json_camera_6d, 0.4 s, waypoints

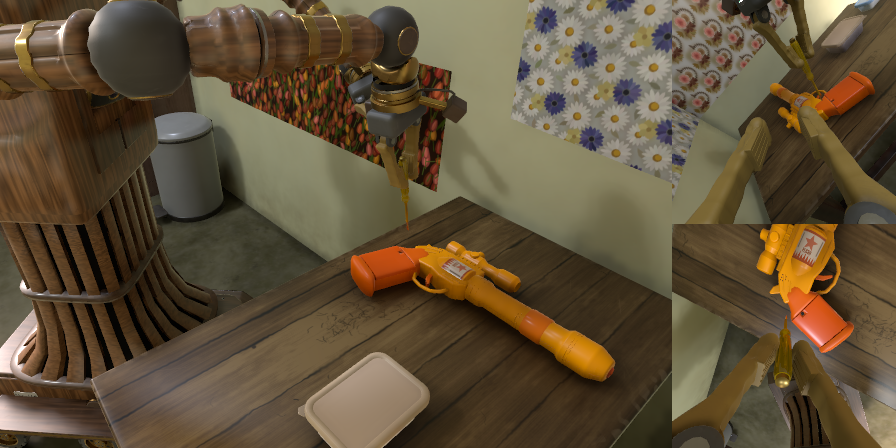R 104 -76 725, 17 76 62, -63 57 -53, 12. L 102 -190 854, 30 71 -63, -89 44 8, 28. Camera 521, -1 -83 -55
{"right": {"position": [0.104, -0.076, 0.725], "rotation": [0.761, 0.297, -0.577, -0.625, 0.572, -0.531], "gripper": 0.012}, "left": {"position": [0.102, -0.190, 0.854], "rotation": [-0.339, -0.543, -0.769, -0.893, 0.443, 0.081], "gripper": 0.028}}

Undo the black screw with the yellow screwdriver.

{"right": {"position": [0.095, -0.053, 0.724], "rotation": [0.388, 0.458, -0.800, -0.913, 0.312, -0.263], "gripper": 0.000}, "left": {"position": [0.102, -0.189, 0.855], "rotation": [-0.339, -0.543, -0.768, -0.894, 0.441, 0.083], "gripper": 0.028}}
